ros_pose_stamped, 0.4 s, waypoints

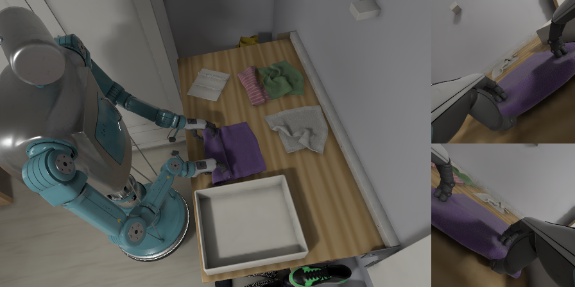R 455 -82 808, 31 11 -95, 95 -4 30, 43, tips 15 19 124, 21 76 125, 4 77 125. L 450 99 808, 30 -11 -95, -95 -4 -30, 42, tips 15 -19 124, 21 -75 126, 4 -77 125. Base. Camera 465 -670 1915, 1 55 -84, 98 -18 -11
right_pose: {position: {x: 0.4549, y: -0.0821, z: 0.8078}, orientation: {x: 0.704, y: 0.690, z: 0.150, w: 0.068}}
right_gripper: {position: 0.0429}
right_thumb: {thumb_x: 0.0151, thumb_y: 0.0186, thumb_z: 0.1242}
right_index: {index_x: 0.0213, index_y: 0.0762, index_z: 0.1253}
right_middle: {middle_x: 0.0042, middle_y: 0.0767, middle_z: 0.1253}
left_pose: {position: {x: 0.4496, y: 0.0988, z: 0.8081}, orientation: {x: -0.705, y: 0.690, z: -0.150, w: 0.067}}
left_gripper: {position: 0.0419}
left_thumb: {thumb_x: 0.0154, thumb_y: -0.0190, thumb_z: 0.1241}
left_index: {index_x: 0.0211, index_y: -0.0750, index_z: 0.1256}
left_middle: {middle_x: 0.0040, middle_y: -0.0769, middle_z: 0.1252}
base: {forward: 0.0000, left: 0.0000, turn_left: 0.000}

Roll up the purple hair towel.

right_pose: {position: {x: 0.4601, y: -0.0823, z: 0.8091}, orientation: {x: 0.702, y: 0.693, z: 0.149, w: 0.063}}
right_gripper: {position: 0.0200}
right_thumb: {thumb_x: 0.0160, thumb_y: 0.0336, thumb_z: 0.1217}
right_index: {index_x: 0.0213, index_y: 0.0650, index_z: 0.1235}
right_middle: {middle_x: 0.0042, middle_y: 0.0693, middle_z: 0.1239}
left_pose: {position: {x: 0.4547, y: 0.0990, z: 0.8085}, orientation: {x: -0.703, y: 0.693, z: -0.149, w: 0.066}}
left_gripper: {position: 0.0304}
left_thumb: {thumb_x: 0.0155, thumb_y: -0.0229, thumb_z: 0.1242}
left_index: {index_x: 0.0211, index_y: -0.0672, index_z: 0.1256}
left_middle: {middle_x: 0.0041, middle_y: -0.0694, middle_z: 0.1253}
base: {forward: -0.0001, left: 0.0000, turn_left: 0.000}
